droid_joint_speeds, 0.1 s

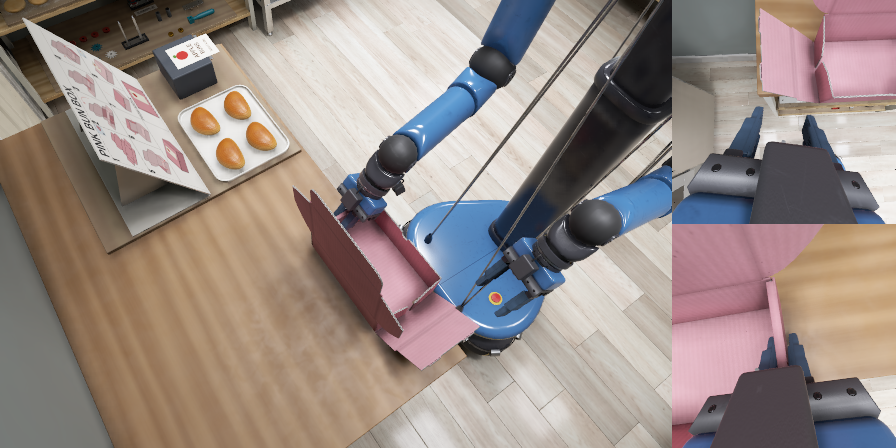R joints -14 7 89 -10 -62 13, 594 -120 927, 58 -2 -81, 4 -100 5, 15. L joints -3 -16 129 0 -76 -8, 449 195 1016, 59 -3 -80, -17 -98 -9, 56. Torso joints 801. Base. Camera 868 264 1866, -26 -37 -89, -84 53 2

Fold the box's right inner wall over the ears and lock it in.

[0.05, -0.01, 0.08, 0.18, -0.04, -0.11, 0.87, 0.64, -0.54, -0.51, 0.62, 1.92, -0.35, 0.40, -0.001, 0.000, 0.000, 0.00]
